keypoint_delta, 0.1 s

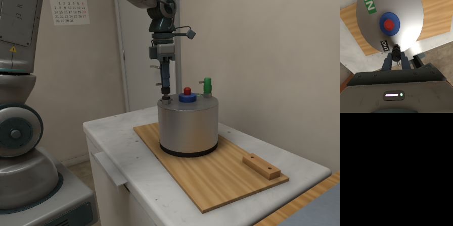R -22 165 777, 0 100 0, 21 0 -98, 23. Camera 416, -1 33 94, 100 4 0

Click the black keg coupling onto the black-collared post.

R500505500505501477495501521
